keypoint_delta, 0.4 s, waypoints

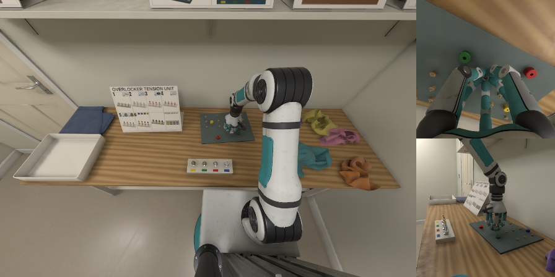R 157 738 578, 0 100 0, -91 0 42, 11, tips 0 -14 146, 13 -5 146, 8 11 146, -8 11 146, -13 -4 146. Camera 782, 0 83 56, 100 0 0

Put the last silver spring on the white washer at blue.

R497458482489499507509499497t500503498i495502497m496495497r503495497l507502497
